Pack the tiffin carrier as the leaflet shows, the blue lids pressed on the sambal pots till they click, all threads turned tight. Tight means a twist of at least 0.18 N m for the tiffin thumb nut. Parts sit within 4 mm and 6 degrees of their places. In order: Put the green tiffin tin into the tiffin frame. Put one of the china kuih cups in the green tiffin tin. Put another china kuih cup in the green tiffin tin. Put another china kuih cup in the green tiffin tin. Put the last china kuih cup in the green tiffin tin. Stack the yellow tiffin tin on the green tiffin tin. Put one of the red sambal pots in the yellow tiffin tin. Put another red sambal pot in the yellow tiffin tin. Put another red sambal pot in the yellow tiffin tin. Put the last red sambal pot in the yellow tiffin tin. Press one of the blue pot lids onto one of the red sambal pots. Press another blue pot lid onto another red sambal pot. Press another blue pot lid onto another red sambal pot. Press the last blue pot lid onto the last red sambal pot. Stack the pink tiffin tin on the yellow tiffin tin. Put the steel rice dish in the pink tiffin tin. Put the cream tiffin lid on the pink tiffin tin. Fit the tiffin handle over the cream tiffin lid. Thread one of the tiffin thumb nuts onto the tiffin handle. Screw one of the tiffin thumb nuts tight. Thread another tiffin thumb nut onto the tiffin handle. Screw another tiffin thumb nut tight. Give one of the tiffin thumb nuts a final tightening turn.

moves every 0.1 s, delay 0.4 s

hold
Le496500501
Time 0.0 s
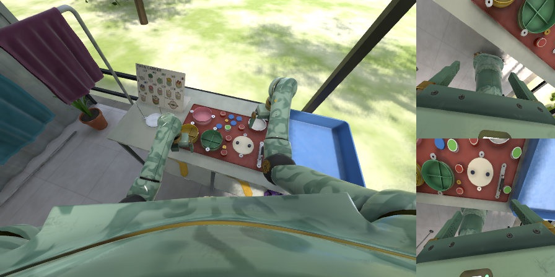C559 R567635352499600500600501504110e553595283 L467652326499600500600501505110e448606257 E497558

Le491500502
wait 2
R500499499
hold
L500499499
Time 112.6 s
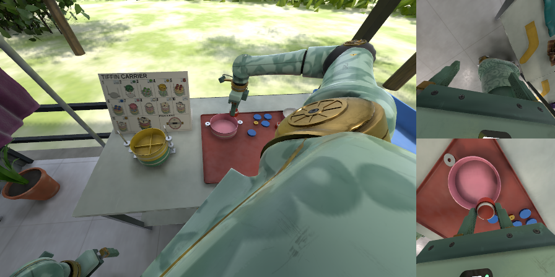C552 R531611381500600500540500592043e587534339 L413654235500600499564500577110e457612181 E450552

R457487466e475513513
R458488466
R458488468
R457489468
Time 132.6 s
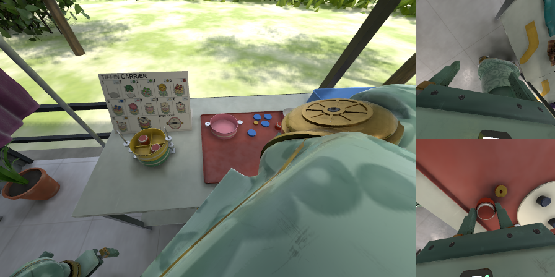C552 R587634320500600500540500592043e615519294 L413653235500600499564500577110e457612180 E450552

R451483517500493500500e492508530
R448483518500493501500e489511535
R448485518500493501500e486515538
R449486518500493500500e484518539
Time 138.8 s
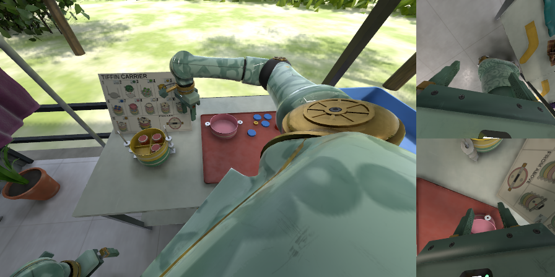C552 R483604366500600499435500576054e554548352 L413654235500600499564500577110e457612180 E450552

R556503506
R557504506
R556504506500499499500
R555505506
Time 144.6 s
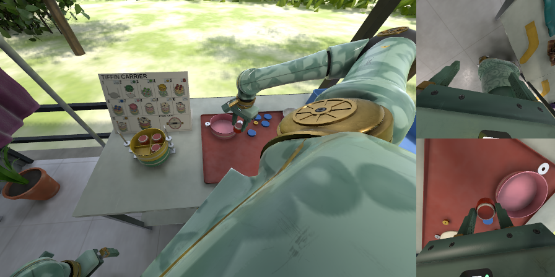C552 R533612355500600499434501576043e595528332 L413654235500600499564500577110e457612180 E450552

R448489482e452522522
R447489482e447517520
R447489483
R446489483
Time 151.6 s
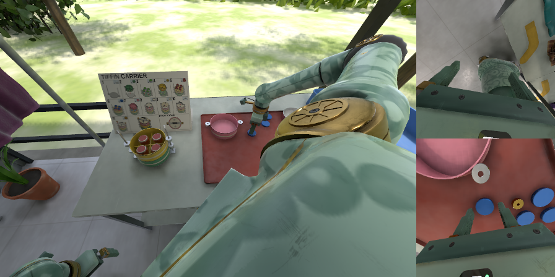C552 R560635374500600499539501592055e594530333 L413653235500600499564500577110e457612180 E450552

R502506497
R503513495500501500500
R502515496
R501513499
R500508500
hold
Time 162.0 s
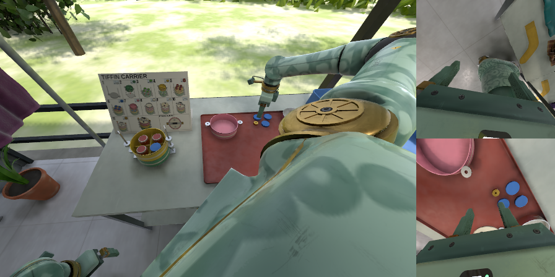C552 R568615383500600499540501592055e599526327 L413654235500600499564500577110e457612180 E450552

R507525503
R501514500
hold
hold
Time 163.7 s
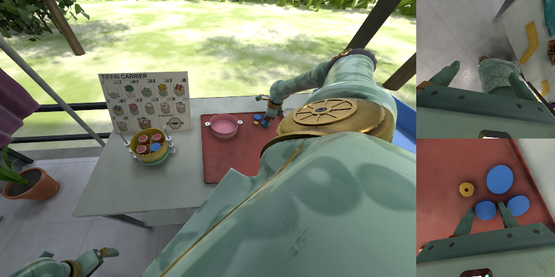C552 R584642390499600499540501592055e589538337 L413654235500600499564500577110e457612180 E450552

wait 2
R497489499
R493479498
R484473495
R474472493
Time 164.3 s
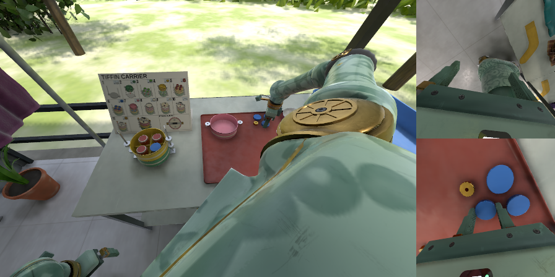C552 R584642390499600499540501592045e589538337 L413654235500600499564500577110e457612180 E450552

R464475491500500500500
R456480489
R451484487
R448485486
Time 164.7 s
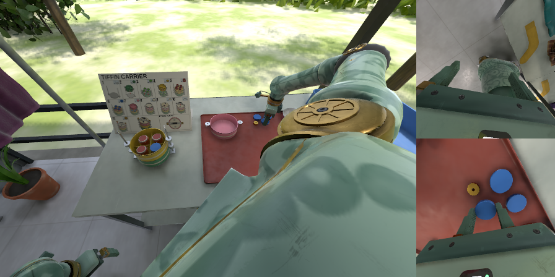C552 R580635389499600499540501592045e593534334 L413654235500600499564500577110e457612180 E450552

R447487485500500500500
R448488485
R447488486
R447488486
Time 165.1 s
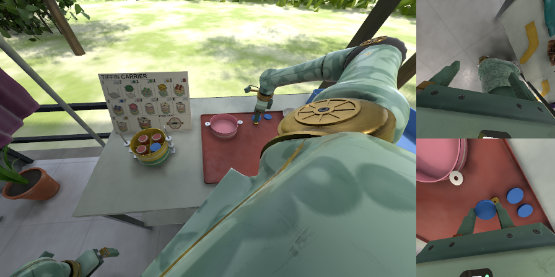C552 R563626385500600499540501592045e594531333 L413654235500600499564500577110e457612180 E450552

R447489486
R448490485
R447490485
R447490485e469512517
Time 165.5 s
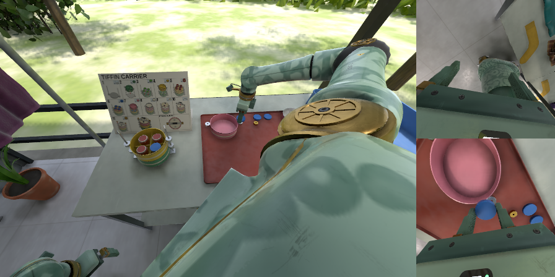C552 R540620378500600499539500592045e590534337 L413654235500600499564500577110e457612180 E450552

R447490486e465509517
R448490486
R448490485
R447490485500500501500
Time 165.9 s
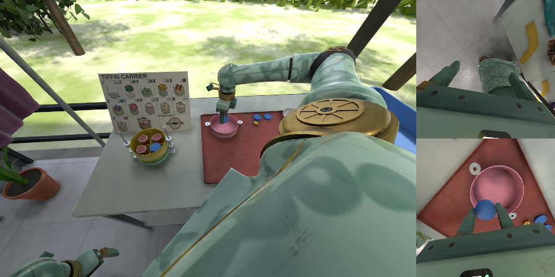C552 R517616372500600499539501592045e580540343 L413654235500600499564500577110e457612180 E450552

R447491485
R447491485
R446491486
R447491486
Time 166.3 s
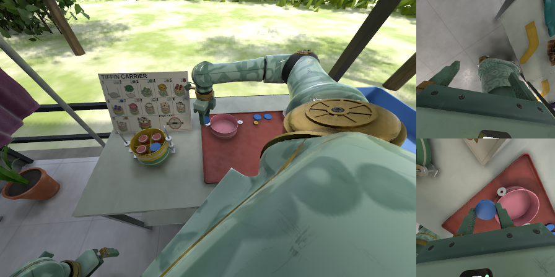C552 R495611366501600499539501592045e564544350 L413654235500600499564500577110e457612180 E450552

R447492485
R447493485
R446493485
R448495485
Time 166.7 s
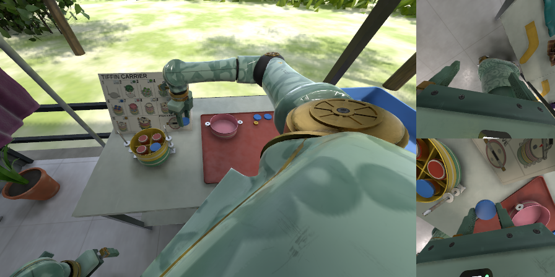C552 R472608360500600499539501592045e544546353 L413654235500600499564500577110e457612180 E450552

R452498487
R456501488
R464508491
R472516493
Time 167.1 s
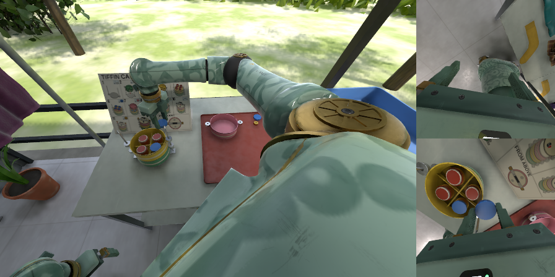C552 R449605354501600499539501592045e521546351 L413654235500600499564500577110e457612180 E450552

R482521496
R491521498
R498513500500500500500
R500505500
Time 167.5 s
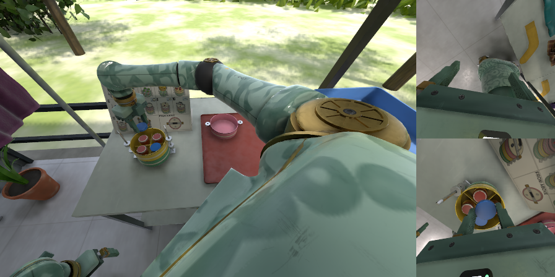C552 R430605349501600499539501592045e502546343 L413654235500600499564500577110e457612180 E450552

hold
hold
R506504499
R511508498
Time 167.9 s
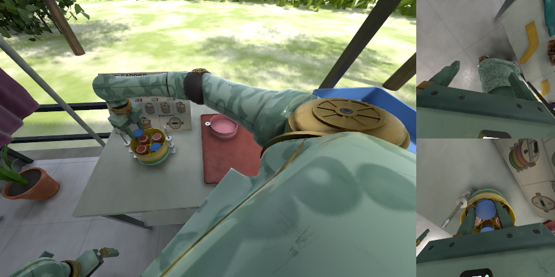C552 R424613347501600499539501592045e496550338 L413654235500600499564500577110e457612180 E450552

R509509498
R503508499
R500508500
R500507500
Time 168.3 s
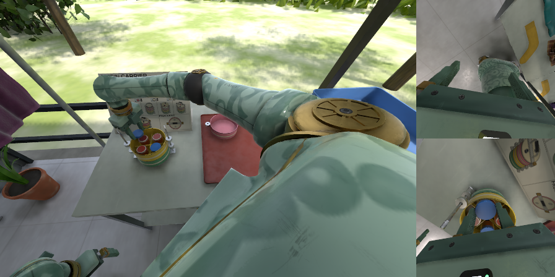C552 R425614347501600499539501592045e497551339 L413654235500600499564500577110e457612180 E450552

R501505500
R501504500
R500504500
R500504499
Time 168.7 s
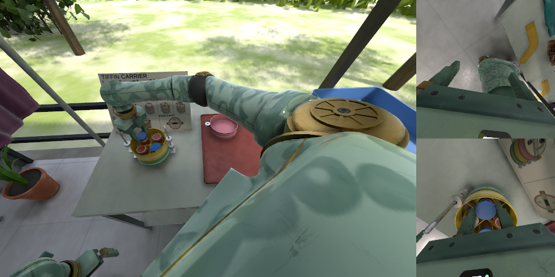C552 R427618347501600499539501592045e498553339 L413654235500600499564500577110e457612180 E450552

R500506500
R500506500
R501508500
R501510500
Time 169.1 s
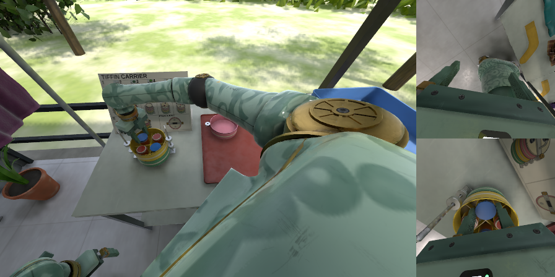C552 R427620347501600499539501592045e498554339 L413654235500600499564500577110e457612180 E450552

R501512500
R500514500
hold
hold
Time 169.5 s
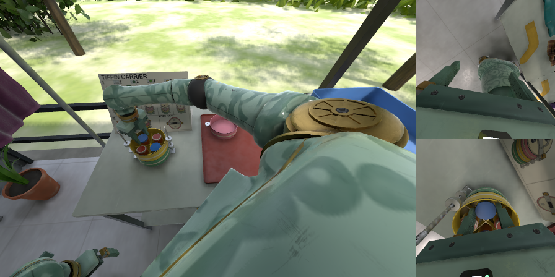C552 R427621347500600499539501592045e498555339 L413654235500600499564500577110e457612181 E450552

hold
R501506499
R501501499500500500510
R501500499500500500505
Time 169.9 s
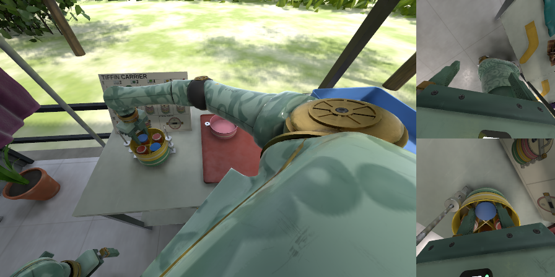C552 R427622347500600499539501592045e497555339 L413654235500600500564500577110e457612181 E450552

hold
hold
R500497500
R500487500
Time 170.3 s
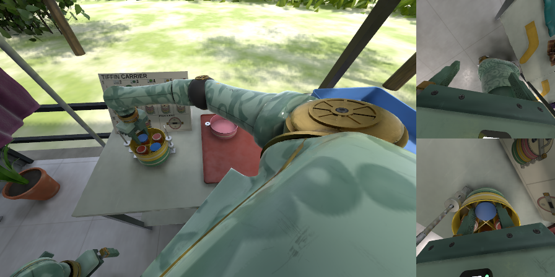C552 R427622347500600499539500592046e498555339 L413654235500600499564500577110e457612180 E450552

R502476501
R510471504500497500500e511483512
R519473508499492500500e520483516
R532478513499488500500
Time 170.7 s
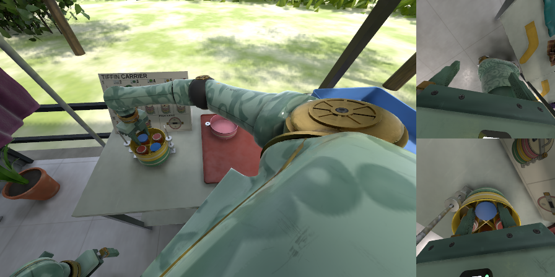C552 R427621347500600499539500592050e499555339 L413654235500600499564500577110e457612180 E450552

R542482517500484500500
R548487520500484500500
R551492520500485499500
R552496520500488499500
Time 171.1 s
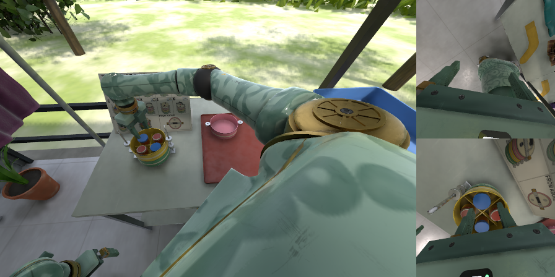C552 R431611348500600499534501594050e504549344 L413654235500600499564500577110e457612180 E450552

R551499520500490499505
R552501519500491499500
R552502519499491499500
R551503519499492500500
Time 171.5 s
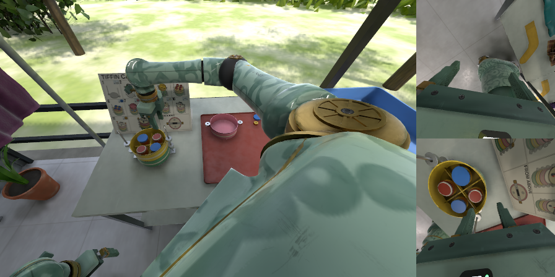C552 R450605356499600499513501599050e523546351 L413654235500600499564500577110e457612180 E450552

R550504519500493500500
R550504519500494499500
R551504519500494499500
R550504519500494500500
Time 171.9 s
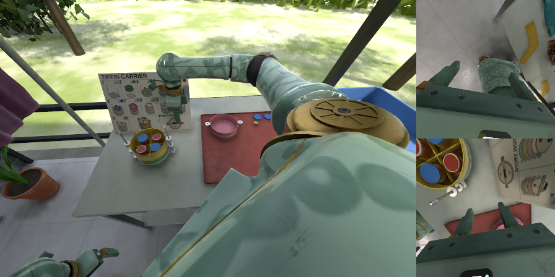C552 R472605365500600499498501600055e544546354 L413654235500600499564500577110e457612180 E450552

R550505518500494500500
R550506518500494499500
R550506519500494499500
R551506519500494500500
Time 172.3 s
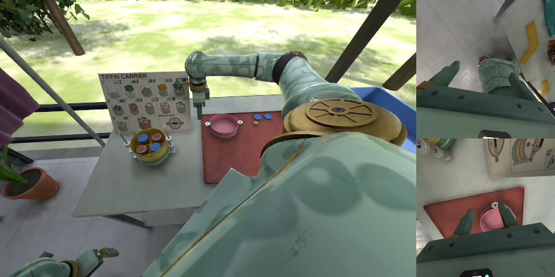C552 R494607373500600499489501599055e563544351 L413654235500600499564500577110e457612180 E450552

R549507518500494500500
R550508518501493499500
R549508518501492499500
R550509518500492500500
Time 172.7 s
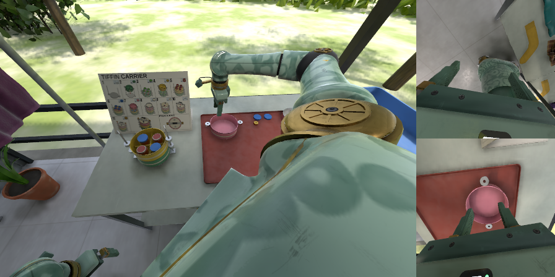C552 R515609381500600498480501598055e577540345 L413654235500600499564500577110e457612180 E450552

R550510518500491500500
R550513518500490500500
R547515518500488500500
R545520517501485500500
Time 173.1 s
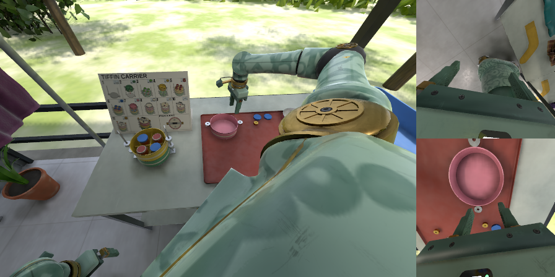C552 R537613389500600499470501595055e585536340 L413654235500600499564500577110e457612180 E450552

R543524516501483500500
R538526514500484499500
R530525511500487499500
R517523506501492500500
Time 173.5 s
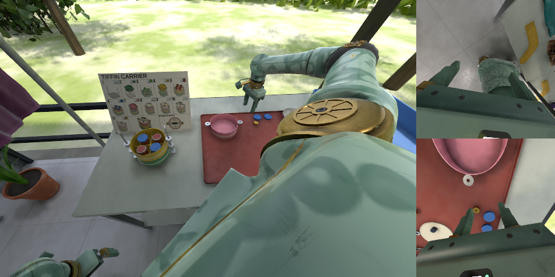C552 R558618397499600498456501590055e588535338 L413654235500600499564500577110e457612180 E450552

R506520502
R501512500500499499500
hold
R499500500
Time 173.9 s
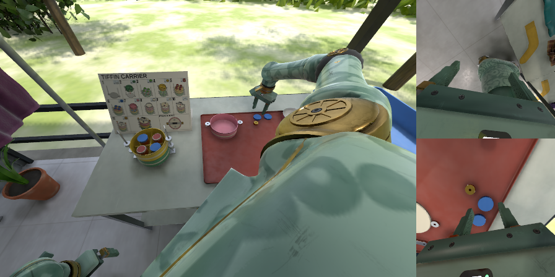C552 R574629403500600498437501578055e584540341 L413654235500600499564500577110e457612180 E450552

hold
hold
hold
R499507499500500501500
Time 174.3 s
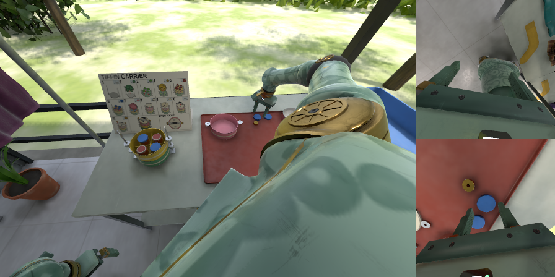C552 R576635404500600499435501576055e582543342 L413654235500600499564500577110e457612180 E450552

R498514499501500501500
R498516500
R500513500
R500508499
hold
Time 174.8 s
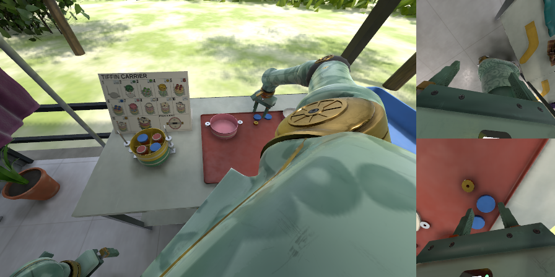C552 R576636404500600499435501576055e582544342 L413654235500600499564500577110e457612180 E450552

hold
R500499500500500500481
hold
R500500500
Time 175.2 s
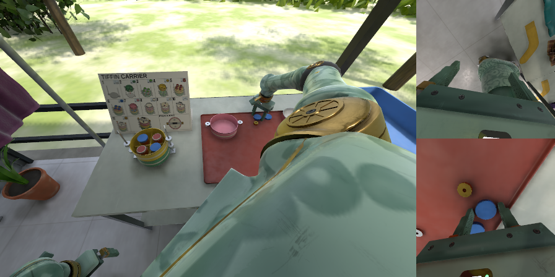C552 R575641403499600499435500576055e579547343 L413654235500600499564500577110e457612180 E450552

hold
hold
hold
R497490499
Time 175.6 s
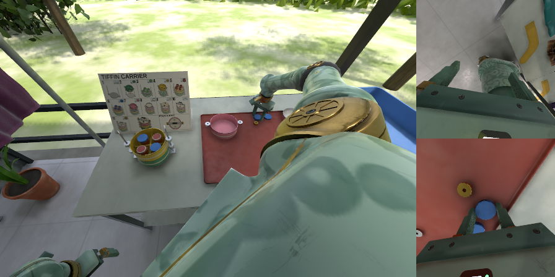C552 R575642404499600499435500576045e579547343 L413654235500600499564500577110e457612180 E450552

R494479497
R486472495
R478471492
R468475489
R460479486
R455482483
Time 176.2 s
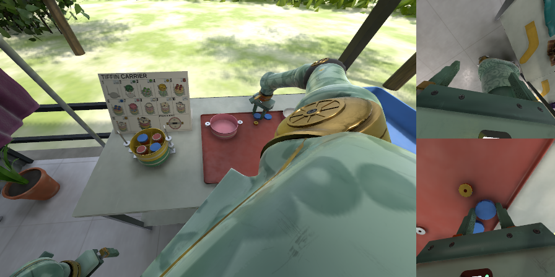C552 R574637403499600500435500576045e582544342 L413654235500600499564500577110e457612180 E450552

R453483482
R452485481
R450486481
R450486481
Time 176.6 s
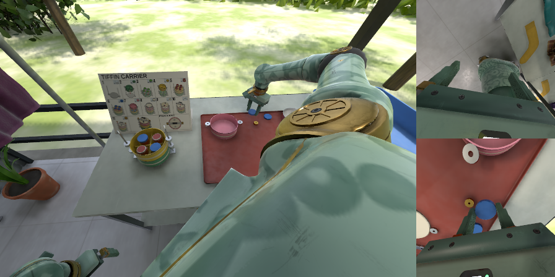C552 R561627399500600500435500576045e586538340 L413654235500600499564500577110e457612180 E450552

R451486482
R452487482e484505510
R451488481
R450487481
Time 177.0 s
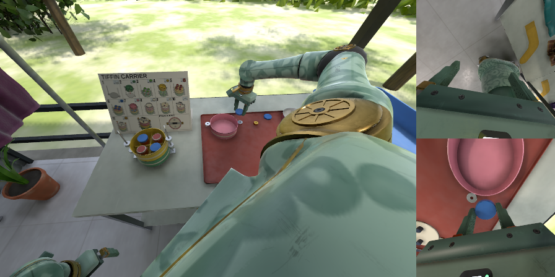C552 R540620391500600500435500576045e585537341 L413654235500600499564500577110e457612180 E450552

R451489481
R451489481
R451488481
R451489481
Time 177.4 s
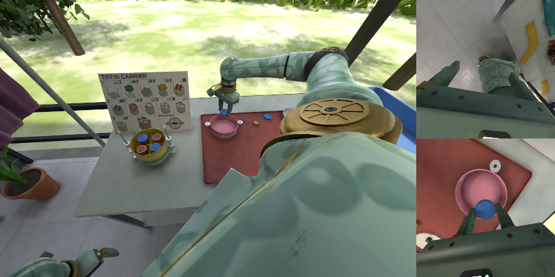C552 R519614383500600499435500576045e578540345 L413654235500600499564500577110e457612180 E450552

R451489481
R450489480
R451490480e459499506
R452491480
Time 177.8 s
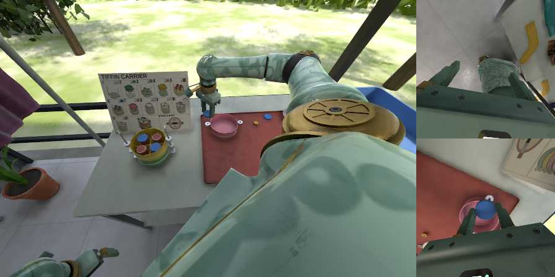C552 R498610375500600499435501576045e565544350 L413654235500600499564500577110e457612180 E450552

R451492479500500501500
R450494477
R452495478
R458500478
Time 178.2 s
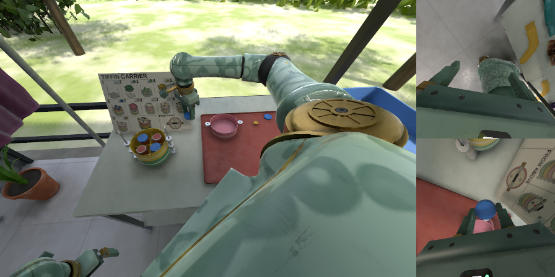C552 R477605367500600499435501576045e548545353 L413654235500600499564500577110e457612180 E450552

R463505477
R469512478
R475518479
R485521486
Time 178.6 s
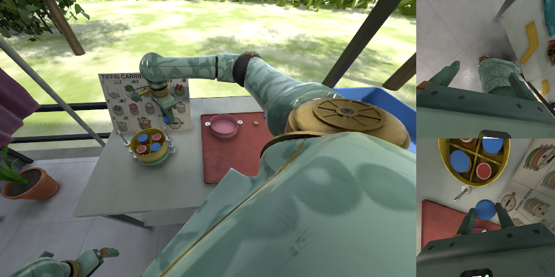C552 R456603358500600499435501576045e528545353 L413654235500600499564500577110e457612180 E450552

R493519493
R498511498500500500500
hold
hold
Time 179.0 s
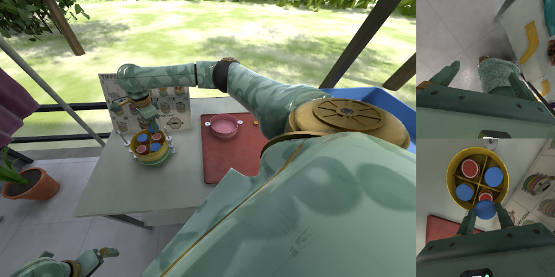C552 R442608348500600499435501576045e515548349 L413654235500600499564500577110e457612180 E450552

hold
R505504505
R509508509
R507510507
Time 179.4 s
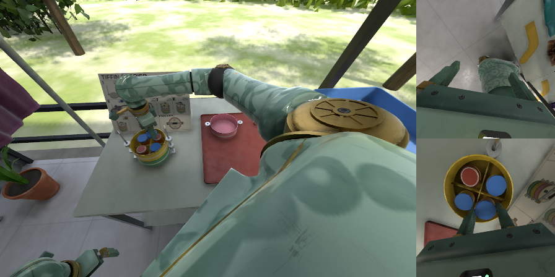C552 R440613347500600499435501576045e512551347 L413654235500600499564500577110e457612180 E450552

R503509502
R500508499
R500507499
R500506500
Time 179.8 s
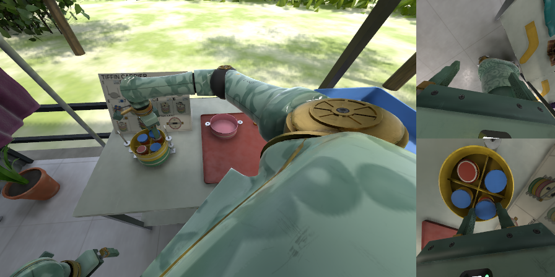C552 R442615349500600499435501576045e514552348 L413654235500600499564500577110e457612180 E450552

R500505500
R500504500
R501505500
R501507500
